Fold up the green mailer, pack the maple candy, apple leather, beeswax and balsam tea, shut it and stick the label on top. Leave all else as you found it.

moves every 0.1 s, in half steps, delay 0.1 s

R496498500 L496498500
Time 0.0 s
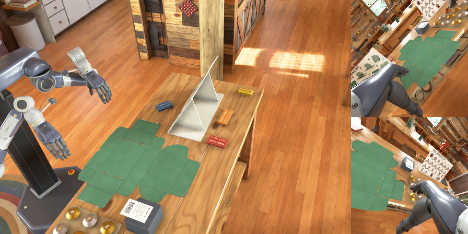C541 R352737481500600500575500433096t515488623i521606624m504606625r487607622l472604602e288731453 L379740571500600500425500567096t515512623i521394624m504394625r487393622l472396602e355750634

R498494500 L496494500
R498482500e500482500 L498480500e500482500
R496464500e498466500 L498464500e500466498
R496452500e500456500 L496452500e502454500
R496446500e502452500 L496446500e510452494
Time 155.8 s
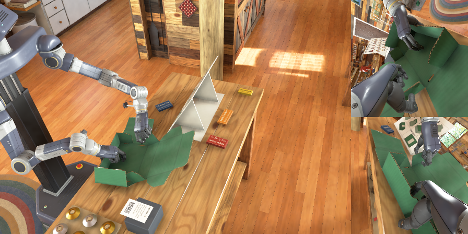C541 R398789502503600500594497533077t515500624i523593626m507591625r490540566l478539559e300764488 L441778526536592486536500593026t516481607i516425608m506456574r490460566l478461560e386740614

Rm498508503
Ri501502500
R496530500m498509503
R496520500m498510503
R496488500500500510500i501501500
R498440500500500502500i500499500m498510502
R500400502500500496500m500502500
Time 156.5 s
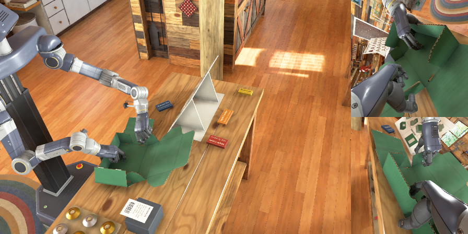C541 R398787502501600500594499533081t515501624i525594626m505599628r490540566l478539559e302763487 L441778526536592486536500593026t516481607i516425608m506456574r490460566l478461560e386740614

R494392504i499499500m501495498
R492410504m501493498
R494434502
R496460500
R496484500
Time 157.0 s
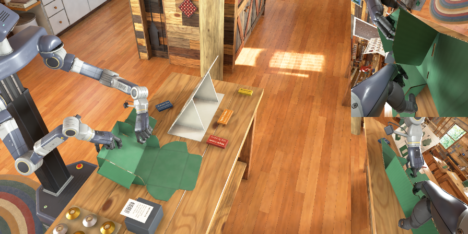C541 R397763502503600500594497533078t515501624i524593626m506594625r490540566l478539559e310757481 L441778526536592486536500593026t516481607i516425608m506456574r490460566l478461560e386740615

Rm501500500
hold
hold
hold
B500499501
R498500502 B501497503
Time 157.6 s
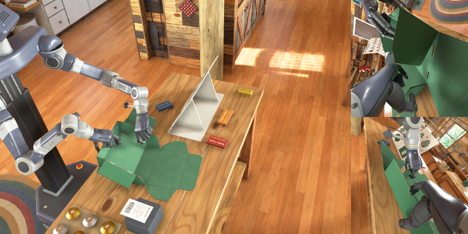C541 R397762502503600500594497533078t515501624i524593626m507594625r490540566l478539559e310757481 L441778526536592486536500593026t516481607i516425608m506456574r490460566l478461560e386740614

R496498504500502500500 L498500502500502500500 B501495505
R496498504 L498500500 B501494506
R496500504500502500500 L496498500500502500500 B501493507
R494500506500504498500 L496498500500504500500 B502491508
R494500506500504498500 L498498500500504500500 B502490509
